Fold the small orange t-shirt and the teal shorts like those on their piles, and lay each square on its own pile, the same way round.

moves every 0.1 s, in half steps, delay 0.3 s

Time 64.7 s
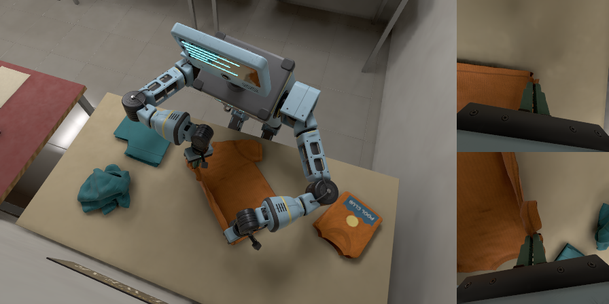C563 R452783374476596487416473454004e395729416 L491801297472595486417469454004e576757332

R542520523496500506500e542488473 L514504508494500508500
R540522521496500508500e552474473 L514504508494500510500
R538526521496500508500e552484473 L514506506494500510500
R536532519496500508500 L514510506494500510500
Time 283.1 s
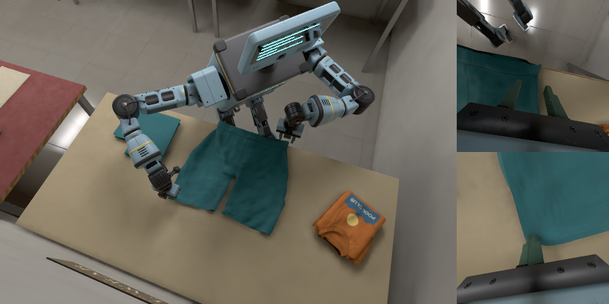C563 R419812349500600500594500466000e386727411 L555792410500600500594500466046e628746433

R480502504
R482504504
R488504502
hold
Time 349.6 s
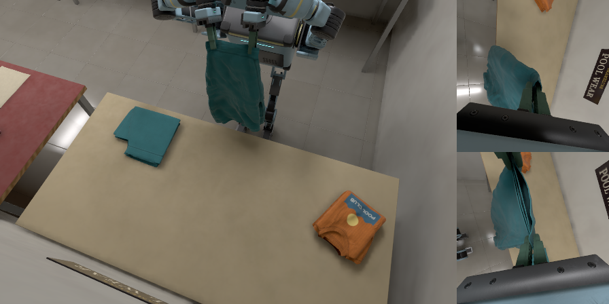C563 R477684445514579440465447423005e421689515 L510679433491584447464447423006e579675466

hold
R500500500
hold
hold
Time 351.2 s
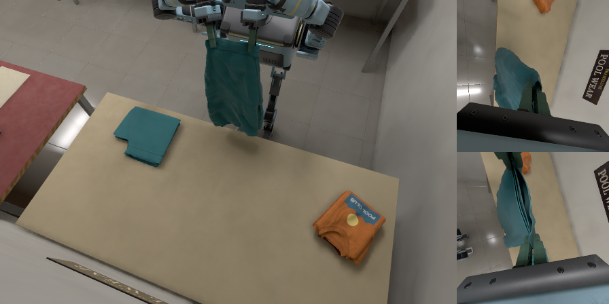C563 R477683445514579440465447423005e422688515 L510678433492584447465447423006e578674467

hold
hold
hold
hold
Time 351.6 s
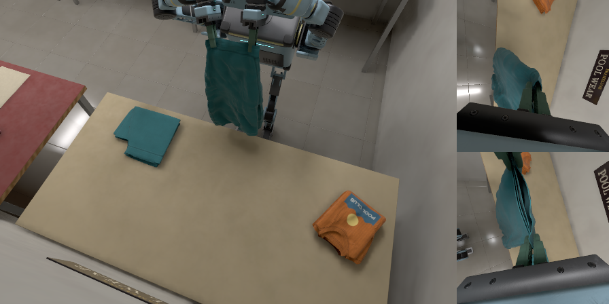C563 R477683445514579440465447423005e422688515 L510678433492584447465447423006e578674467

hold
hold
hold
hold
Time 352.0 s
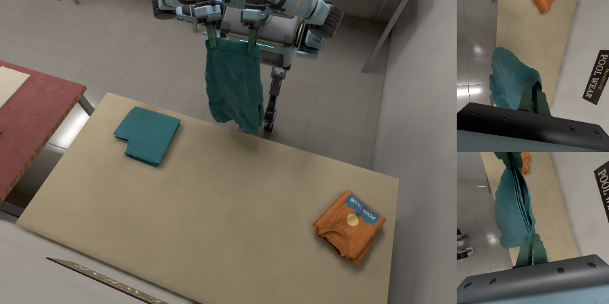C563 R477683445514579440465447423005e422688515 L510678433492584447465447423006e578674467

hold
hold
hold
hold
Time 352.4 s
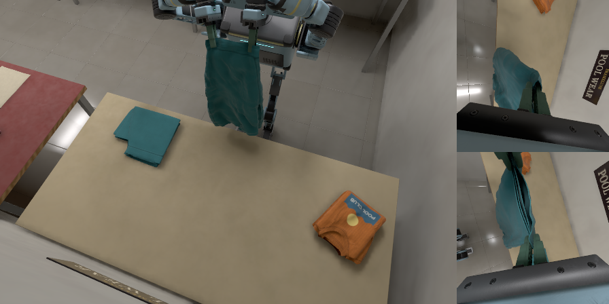C563 R477683445514579440465447423005e422688515 L510678433492584447465447423006e578674467

hold
hold
hold
hold
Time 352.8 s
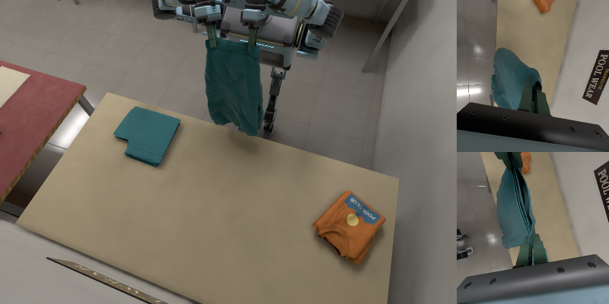C563 R477683445514579440465447423005e422688515 L510678433492584447465447423006e578674467

hold
hold
hold
hold
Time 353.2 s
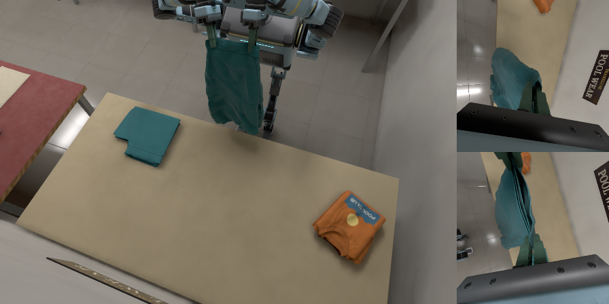C563 R477683445514579440465447423005e422688515 L510678433492584447465447423006e578674467

hold
hold
hold
hold
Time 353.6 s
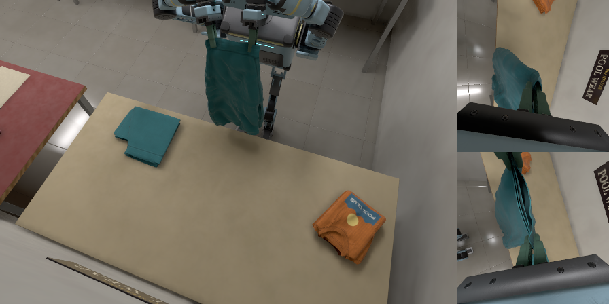C563 R477683445514579440465447423005e422688515 L510678433492584447465447423006e578674467

hold
hold
hold
hold
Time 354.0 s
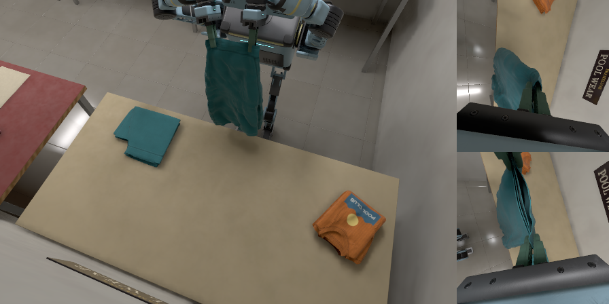C563 R477683445514579440465447423005e422688515 L510678433492584447465447423006e578674467

hold
hold
hold
hold
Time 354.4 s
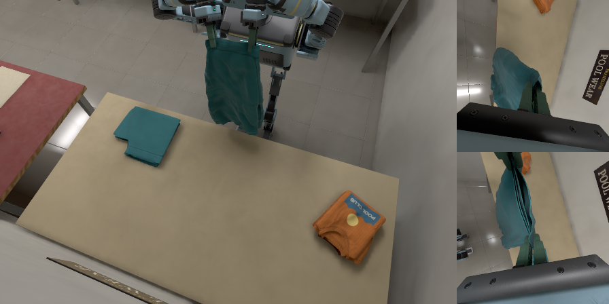C563 R477683445514579440465447423005e422688515 L510678433492584447465447423006e578674467

hold
hold
hold
hold
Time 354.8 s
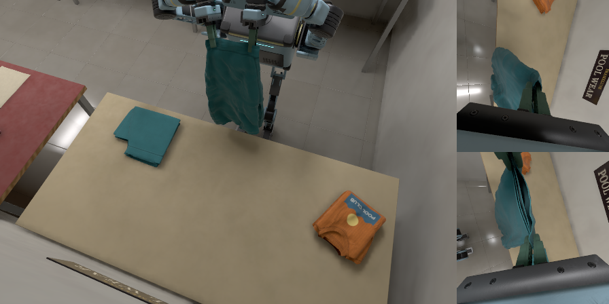C563 R477683445514579440465447423005e422688515 L510678433492584447465447423006e578674467

hold
hold
hold
hold
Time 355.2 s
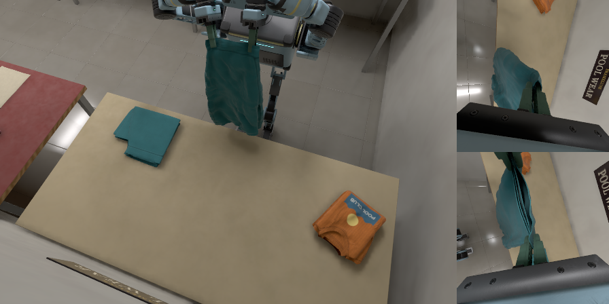C563 R477683445514579440465447423005e422688515 L510678433492584447465447423006e578674467

hold
B501499500
B503496499
B506493498
B510489496
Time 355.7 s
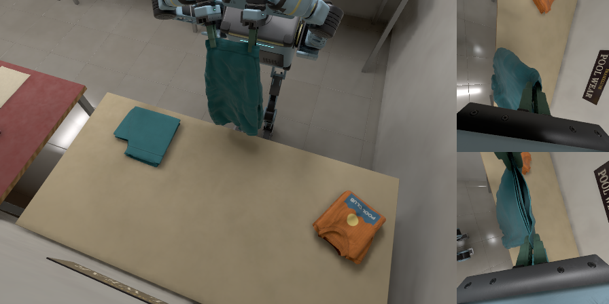C563 R477683445514579440465447423005e422688515 L510678433492584447465447423006e578674467

B513485495
B516482494
B519479493
B521476492
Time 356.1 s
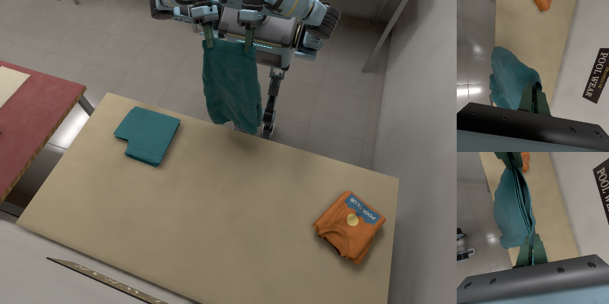C563 R474682444514579440464447423005e418688514 L507677433492584446465447423006e574674466

B523473492
B525471491
B528468490
B529466489
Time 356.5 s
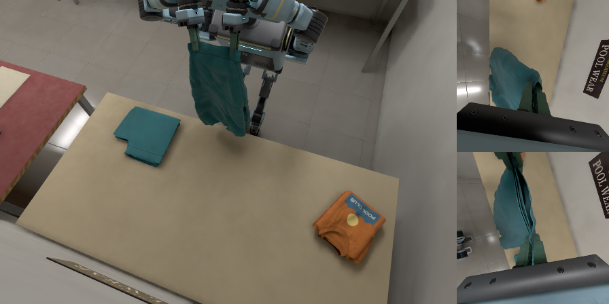C563 R459682441513579440463447424005e406688512 L492678428490584447463447424006e561674460

B530465488
B532464488
B533463488
B533462488
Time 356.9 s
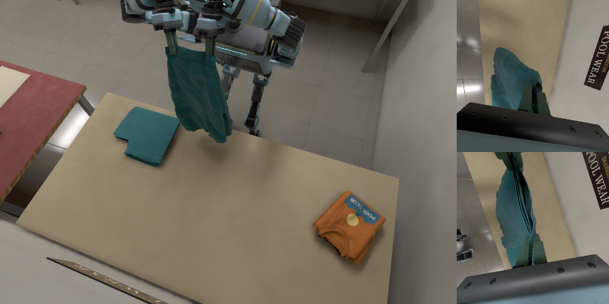C563 R438682436511579439460447425005e388688509 L470678423489584447460447425006e541674453

B533462487
B533462487
B533462488
B532462488
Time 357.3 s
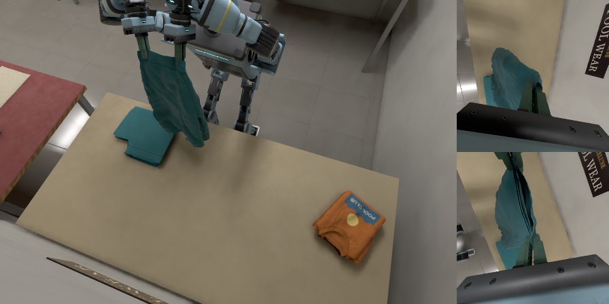C563 R417682433509579439458447426005e366688507 L448678418487584447458447426006e516674445

B531464488
B530465489
B529467490
B527469490
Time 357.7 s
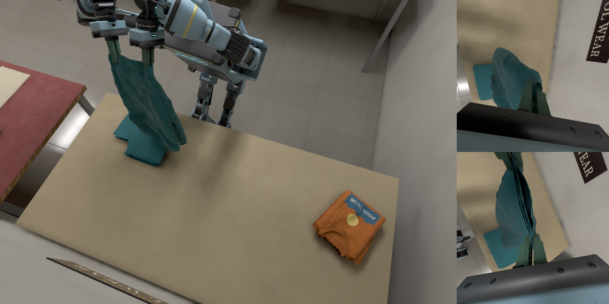C563 R388683429506579439455448428005e343688505 L419678413485584448455447428006e491674437

B525472490
B522475491
B520477493
L504498502500502500500 B517480494
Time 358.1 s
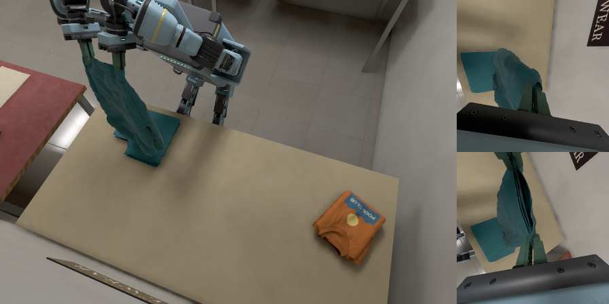C563 R365683426504579439452448430005e323688504 L396678409483584449452448429006e469674432

B515484495
L502500500 B512487496
B508490497
B505494498
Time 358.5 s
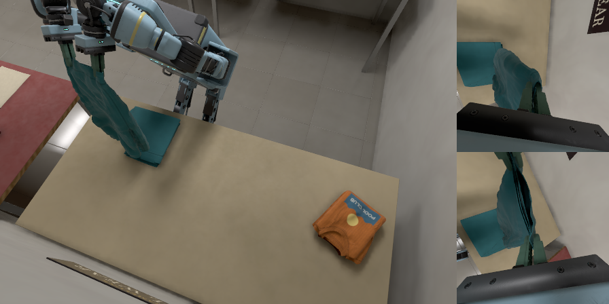C563 R351683426503579438451448431005e309688504 L381678408482584449451448431006e453674428

hold
hold
hold
hold
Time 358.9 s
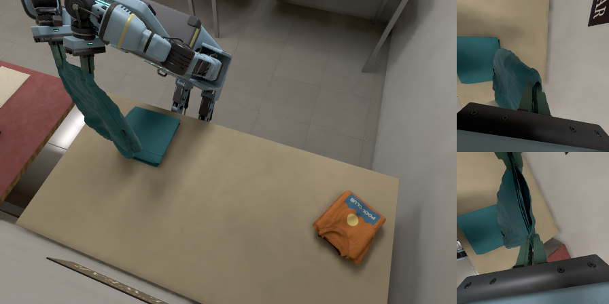C563 R342683425502579438450448431005e303688504 L372678407481584450449448431006e446675426

hold
hold
hold
hold
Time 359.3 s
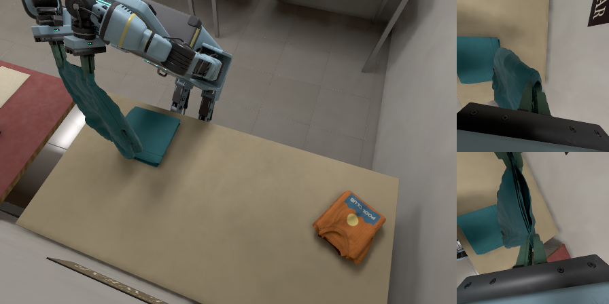C563 R343682425502579438450448431005e303688504 L373678407481584449450448431006e447674426

hold
hold
hold
hold
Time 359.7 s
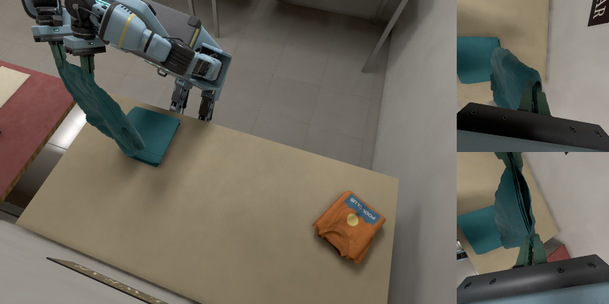C563 R343683425502579438450448431005e303688504 L373678407481584449449448431006e447674426

hold
hold
hold
hold
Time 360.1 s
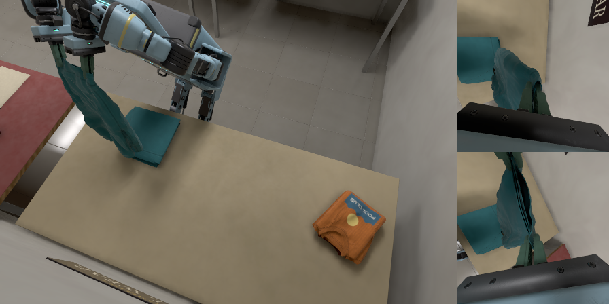C563 R343683425502579438450448431005e303688504 L373678407481584449449448431006e446674426

hold
hold
hold
hold
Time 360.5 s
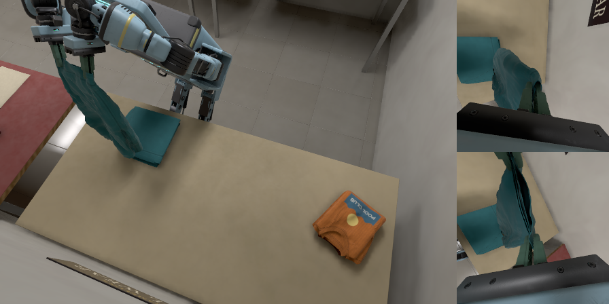C563 R343683425502579438450448431005e303688504 L373678407481584449449448431006e446674426

hold
hold
hold
hold
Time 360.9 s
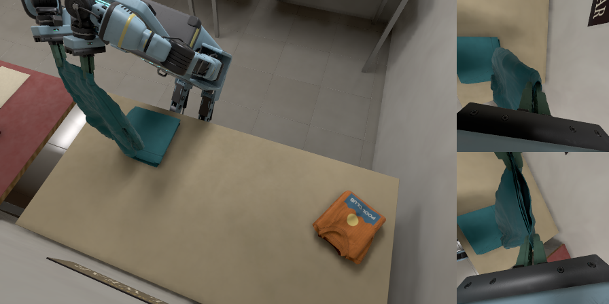C563 R343683425502579438450448431005e303688504 L373678407481584449449448431006e446674426

hold
hold
hold
hold
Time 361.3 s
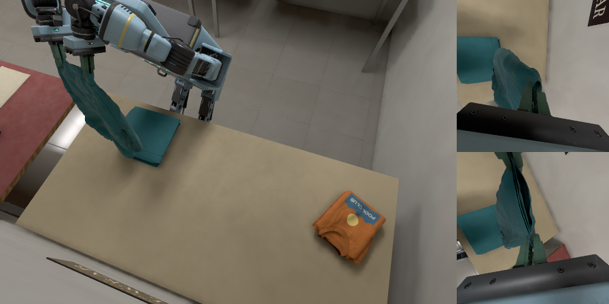C563 R343683425502579438450448431005e303688504 L373678407481584449449448431006e446674426

hold
hold
hold
hold
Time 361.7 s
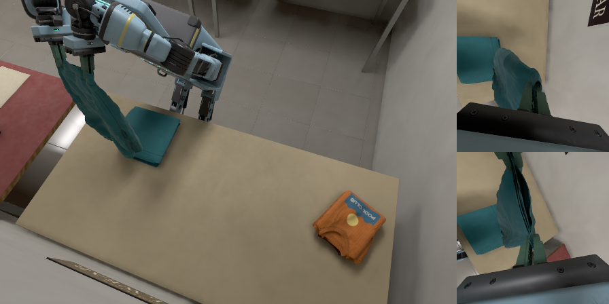C563 R343683425502579438450448431005e303688504 L373678407481584449449448431006e446674426

hold
hold
hold
hold
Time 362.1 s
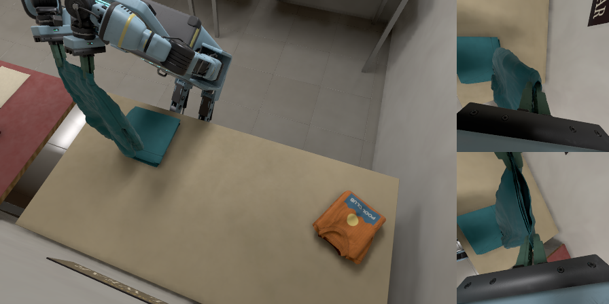C563 R343683425502579438450448431005e303688504 L373678407481584449449448431006e446674426

hold
hold
hold
hold
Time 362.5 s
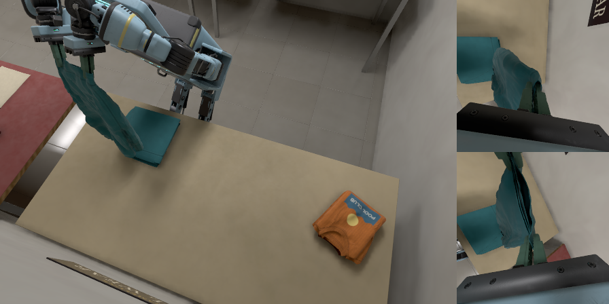C563 R343683425502579438450448431005e303688504 L373678407481584449449448431006e446674426

hold
hold
R498510502504500498500 L498508502504500498500
R498520506508500494500 L496520506508498494500
R498532512514498492500 L498532512514498492500
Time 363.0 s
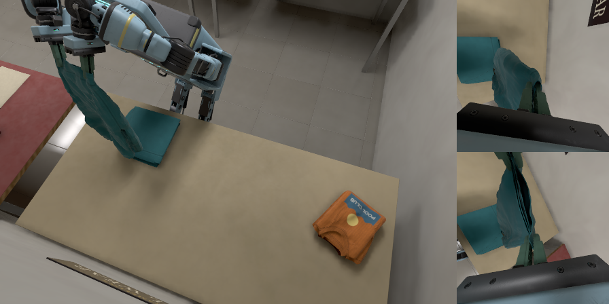C563 R343683425502579438450448431005e303688504 L373678407481584449449448431006e446674426

R502540520518498490500 L504540518516498490500
R512542526518498490500 L514542524516498490500
R521540532516498492500 L521540530516496492500
R523536534514498492500 L525536534516496492500
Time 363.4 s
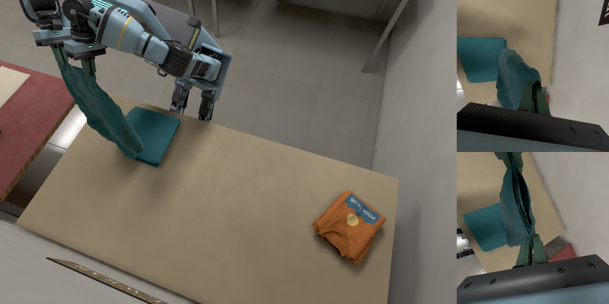C563 R343688427506583445448455427005e302690504 L372683409486589456448455427006e445676425

R523536534514498492500 L525536534516498492500
R523534532514498492500 L525536532514498492500
R523534530516496492500 L525536530514498492500
R522536528518494492500 L525536530516496492500e516506488
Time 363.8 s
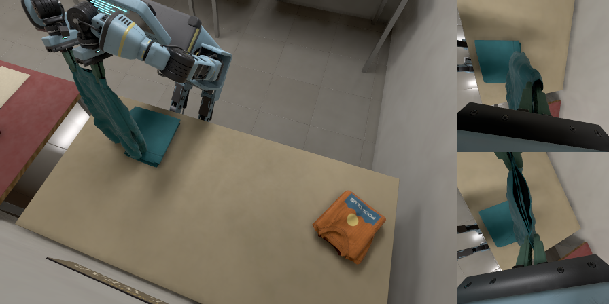C563 R347697434513588454447467422005e299694504 L377692415493594466447468421006e446679422

R522536526520494494500 L525536530520494492500e516510486
R522536526520494494500 L526536528520494492500e516514482
R524536524520494492500 L528538528520494492500e516516480
R524534524520492492500 L528536528520492492500
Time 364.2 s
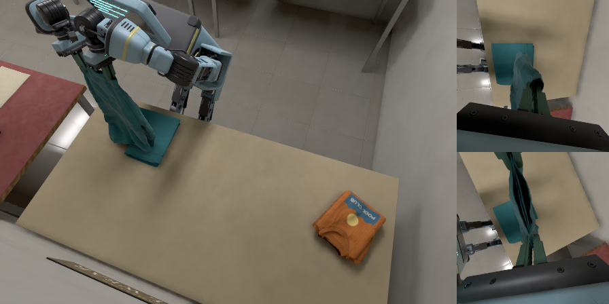C563 R352705440520592466448480417005e296697504 L382700422499597477448480417006e450680419

R524532522518492494500 L528536526518494494500
R522528520516494494500 L526532524516494494500
R520526518514496494500 L524528522516494494500
R514520514512496496500 L516520516512496496500
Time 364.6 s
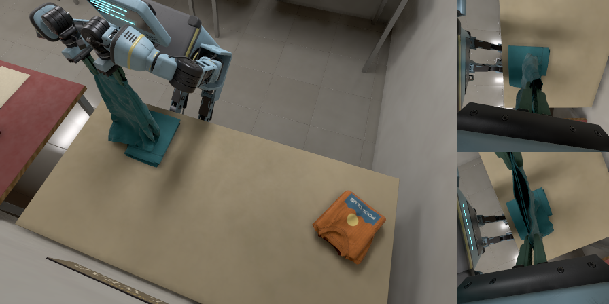C563 R357712445526594479451494413005e296700501 L387708428505599490451494413006e453683414

R510512508508498498500 L512512510508498496500
R504506504504498498500 L506506506
L502502502
R500500502500500500500
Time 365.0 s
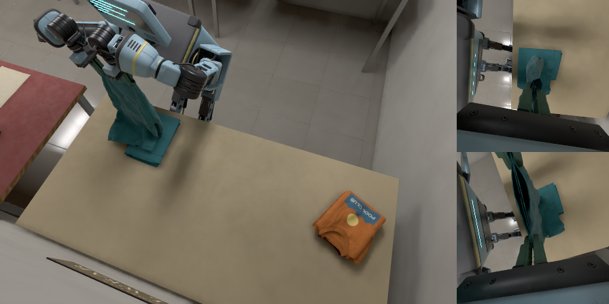C563 R361718449530595491454506411005e295703499 L392715432509600502454506411006e456687410

R500498500
hold
hold
hold
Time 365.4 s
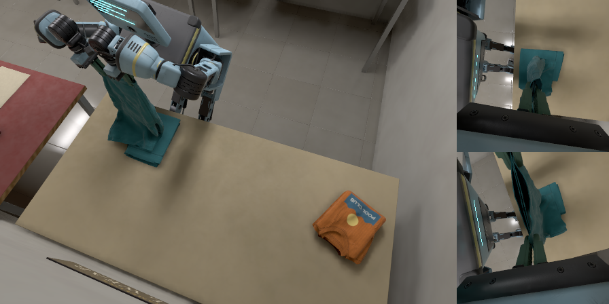C563 R362718449531595492455507411005e295704499 L393715433510599503455507411006e457688410

R502498500
hold
hold
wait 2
R504498506506498498500 L504498506504500498500
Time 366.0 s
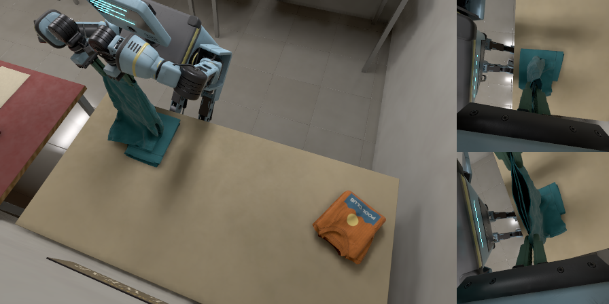C563 R362718449531595492454507411005e296704498 L393715433510599503455507411006e457688410

R510496514510498496500e504494500 L510496514508498496500
R514494522514498494500 L516494522514498494500
R516492528518496492500 L520492528518498494500
R518492528520496492500 L523492530520496492500e510500498
R518494528518496492500 L522492528518496492500
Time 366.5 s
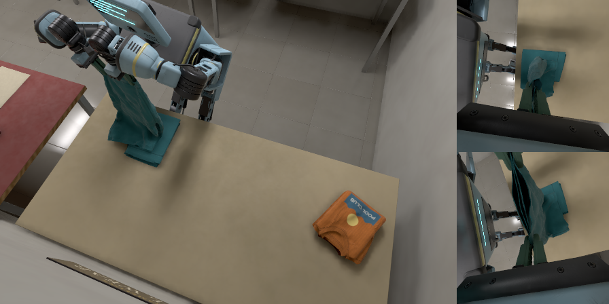C563 R363718450532595494455510411005e296703498 L394715434511599505455509411006e457688410

R514494522514498494500 L516492522514498494500
R508496514510498496500 L510496514510498496500
R504498506 L506498506
hold
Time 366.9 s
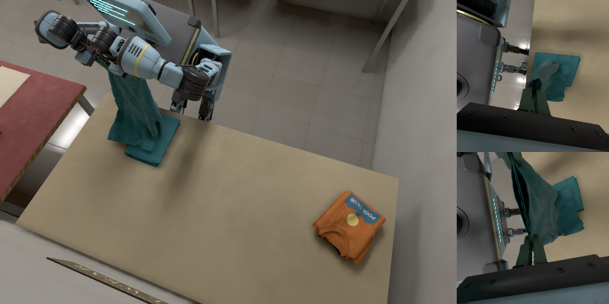C563 R367716456538592508459525412005e297703497 L399713440516597519458524412006e459688409

hold
L500498500
hold
hold
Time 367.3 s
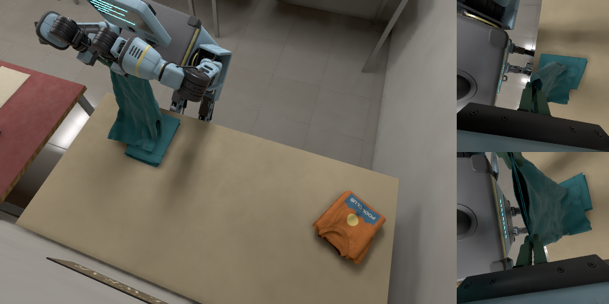C563 R369716458540591513460529413005e297703496 L400713442518596523460529413006e459689409

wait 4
R500496502502500500500 L502496500
R500492502 L502492500502500498500
R500488500502498500500 L504488502504500498500
R500486500504498500500 L504486502
R502486502504498500500 L506486500504498500500
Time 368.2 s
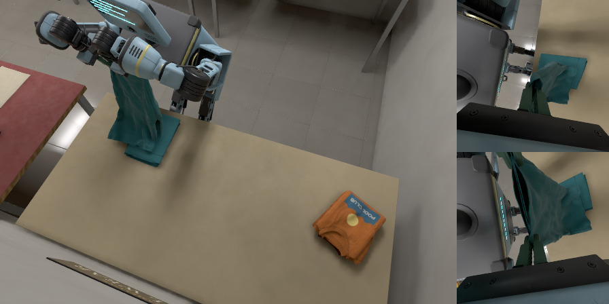C563 R369715458540591513460530413005e298703496 L400712442518596523460529413006e459689409

R502486502504498500500 L506486502504498498500
R502490500 L504488500
R500494500 L502492500502500498500
hold
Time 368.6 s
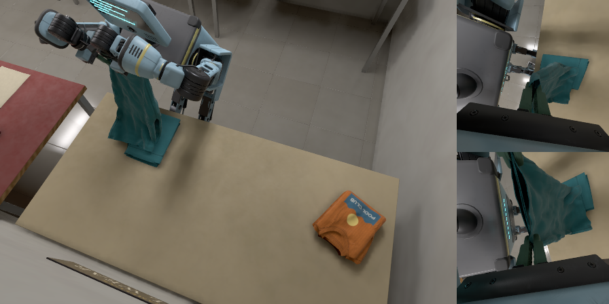C563 R369712458540591515461531413005e299702495 L401710443518595526461531414006e459688409

hold
hold
hold
hold
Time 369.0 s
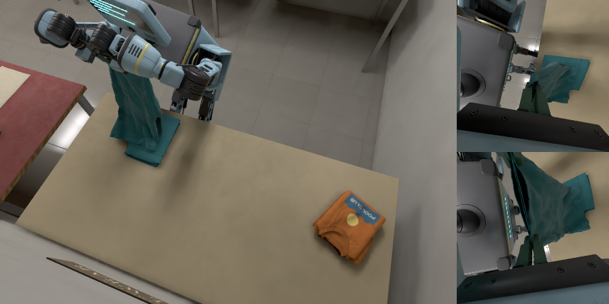C563 R369711458540590516461532414005e300701494 L401708443519594527461532414006e459688410

hold
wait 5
R502508500502498500500 L504508500502498500500
R506516500 L508518500
R510526500502498502500 L514528500502496502500
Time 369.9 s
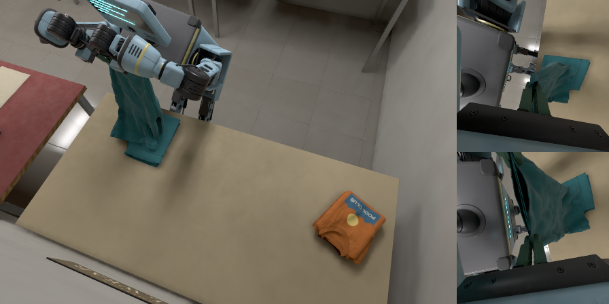C563 R369711458539590516461532414005e300701494 L401708443519594527461532414006e459688410

R512532500504496502500 L516536504502496502500e530514487
R516536500504496502500 L518538504502496502500e532516487
R516536500502496502500 L518538504502496502500e530518485
R516534500502496502500 L518538506504494502500e530520485
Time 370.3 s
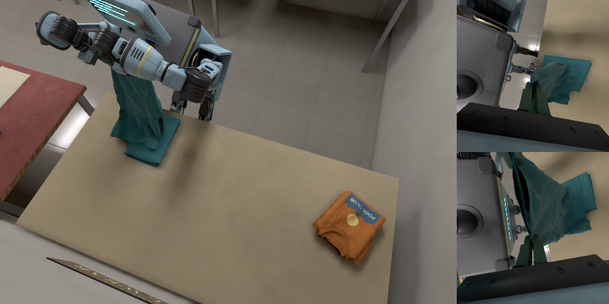C563 R371714458539591517462533413005e300702493 L402712443518594528462533413006e461690408

R516534502502496502500 L520538506504494502500e530520487
R518534504504496500500 L520538506e528520490
R518534504504496500500 L520536510502496500500e526518490
R518532506504496502500 L520534512504496500500e526516492
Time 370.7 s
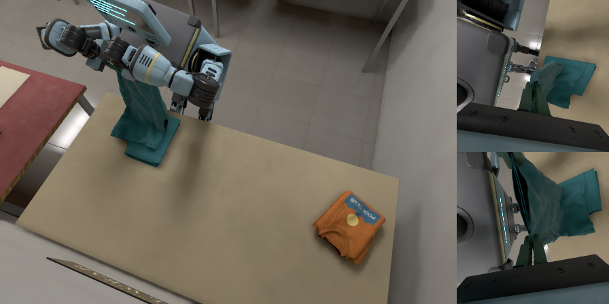C563 R374721458537591520464534413005e300705491 L406719444515594530464533413006e468694405

R518532510502496502500 L520534514504496502500
R518532514502496500500 L520534518504496502500
R518530516504496500500 L518532518e516526488
R516526516 L518528518502498500500e510534484
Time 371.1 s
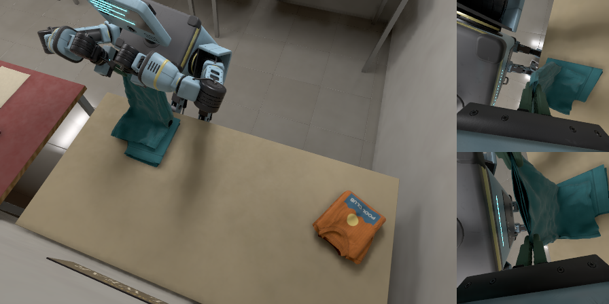C563 R378729459535591524467536413005e301708488 L411729446513594533467535412006e474697403

R514522514502498502500 L516524516504496500500
R512516510502498502500 L512518512
R508512506502498500500e504496498 L510512508
R502506504e500496502 L504506504
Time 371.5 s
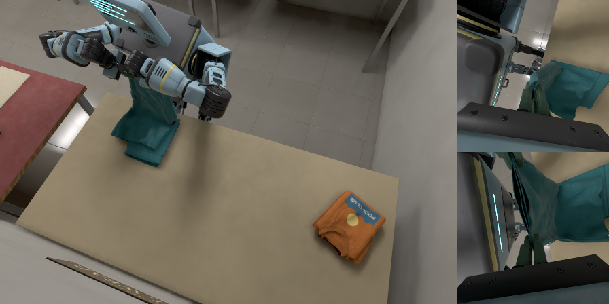C563 R382736462534590526469537413005e302711486 L415736450511593535468537413006e477703400

hold
R500500500 L500500500500500500500
hold
hold
